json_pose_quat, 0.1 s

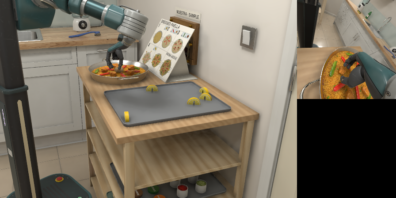R 381 -129 79, -1 0 -100, -33 94 1, 32, tips 15 23 124, 23 70 125, 6 70 125, -10 40 66, -21 39 59. Base. Camera -541 -1327 519, 64 66 -38, 72 -69 1
{"arm": {"position": [0.381, -0.129, 0.079], "rotation": [0.004, 0.170, -0.985, -0.003], "gripper": 0.032, "thumb": [0.015, 0.023, 0.124], "index": [0.023, 0.070, 0.125], "middle": [0.006, 0.070, 0.125], "ring": [-0.010, 0.040, 0.066], "little": [-0.021, 0.039, 0.059]}, "base": [0.000, 0.000, 0.000]}

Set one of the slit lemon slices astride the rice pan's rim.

{"arm": {"position": [0.386, -0.182, 0.088], "rotation": [0.007, 0.105, -0.994, -0.003], "gripper": 0.029, "thumb": [0.015, 0.027, 0.124], "index": [0.024, 0.068, 0.125], "middle": [0.006, 0.069, 0.125]}}
